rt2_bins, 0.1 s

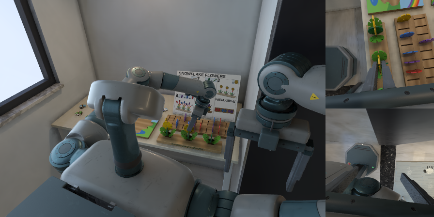R 185 -278 421, 0 0 -100, 0 -100 0, 128. L 665 67 118, -5 32 -95, 99 15 0, 12. Base. Camera -216 -247 845, 74 40 -54, 44 -89 -5

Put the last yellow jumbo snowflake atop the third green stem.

0 128 128 128 128 128 128 0 128 128 134 128 128 128 231 128 128 128
